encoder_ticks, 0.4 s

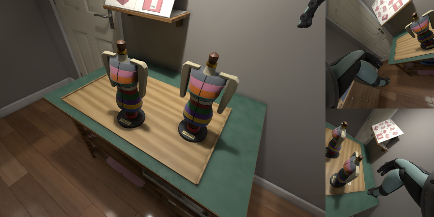R joints 11 109 51 106 136 -105 62, 416 -366 470, 17 2 -98, 98 8 17, 52, tips 13 7 105, 18 71 105, 3 71 105. L joints 100 113 -41 111 136 -100 58, 420 368 470, 17 -2 -98, -98 9 -17, 39, tips 13 -14 104, 18 -65 105, 4 -65 105. Torso joints 177. Base. Head -13 31. Camera 190 -20 539, 70 -19 -69, -21 -98 5
2169,3286,2632,3252,3598,852,2751,52,13,7,105,18,71,105,3,71,105,3186,3335,1582,3308,3600,913,2707,39,13,-14,104,18,-65,105,4,-65,105,177,0,0,2048,1905,2406

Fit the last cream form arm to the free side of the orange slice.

2169,3286,2632,3252,3598,852,2751,52,13,7,105,18,71,105,3,72,105,3184,3350,1580,3305,3607,916,2694,38,13,-14,104,18,-65,105,4,-65,105,177,0,0,2048,1905,2406
